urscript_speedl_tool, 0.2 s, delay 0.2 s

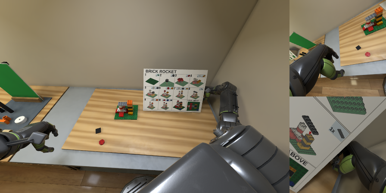R 452 608 577, -1 100 4, -11 -4 99, 14, tips 18 26 124, 16 67 125, 7 44 64, -10 41 57, -22 41 52. L -356 420 164, 1 100 0, 27 -1 -96, 28, tips 15 -17 124, 15 -77 125, 6 -44 74, -10 -40 66, -22 -39 60. Base. Head -31 46. Camera 662, 0 72 69, 100 0 0

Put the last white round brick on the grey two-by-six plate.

speedl(in_tool([0.027, -0.192, -0.034, 0.06, -0.02, 0.12]), a=5) # right
rq_move(255) # right
set_thumb([-0.003, -0.009, 0.005]) # right
set_index([0.000, 0.000, 0.000]) # right
set_middle([0.000, 0.000, 0.000]) # right
set_ring([-0.005, 0.005, -0.005]) # right
set_little([0.000, 0.000, 0.000]) # right
speedl(in_tool([0.000, 0.000, 0.000, 0.00, 0.00, 0.00]), a=5) # left
rq_move(181) # left
set_thumb([0.000, 0.000, 0.000]) # left
set_index([0.000, 0.000, 0.000]) # left
set_middle([0.000, 0.000, 0.000]) # left
set_ring([0.000, 0.000, 0.000]) # left
set_little([0.000, 0.000, 0.000]) # left
set_base([0.000, 0.000, 0.00])
set_head([0.00, 0.00])
